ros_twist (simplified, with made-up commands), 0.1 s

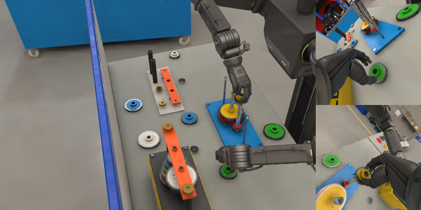R 340 160 211, 0 0 -100, -17 99 0, 22, tips 13 22 104, 20 57 105, 5 56 105, -8 35 48, -18 34 43. L 438 327 49, 0 0 -100, 0 100 0, 40, tips 13 -13 104, 20 -65 105, 6 -66 105, -8 -34 56, -18 -33 50. Base. Camera 756 980 1047, -10 -71 -70, -97 21 -8

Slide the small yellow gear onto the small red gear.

right_twist: {linear: {x: 0.004, y: -0.009, z: -0.081}, angular: {x: 0.00, y: 0.00, z: 0.00}}
right_gripper: {position: 0.007}
right_thumb: {thumb_x: 0.000, thumb_y: 0.000, thumb_z: 0.000}
right_index: {index_x: 0.000, index_y: 0.000, index_z: 0.000}
right_middle: {middle_x: 0.000, middle_y: 0.000, middle_z: 0.000}
right_ring: {ring_x: 0.000, ring_y: 0.000, ring_z: 0.000}
right_little: {little_x: 0.000, little_y: 0.000, little_z: 0.000}
left_twist: {linear: {x: 0.000, y: 0.000, z: 0.000}, angular: {x: 0.00, y: 0.00, z: 0.00}}
left_gripper: {position: 0.040}
left_thumb: {thumb_x: 0.000, thumb_y: 0.000, thumb_z: 0.000}
left_index: {index_x: 0.000, index_y: 0.000, index_z: 0.000}
left_middle: {middle_x: 0.000, middle_y: 0.000, middle_z: 0.000}
left_ring: {ring_x: 0.000, ring_y: 0.000, ring_z: 0.000}
left_little: {little_x: 0.000, little_y: 0.000, little_z: 0.000}
cmd_vel: {linear: {x: 0.000, y: 0.000}, angular: {z: 0.00}}
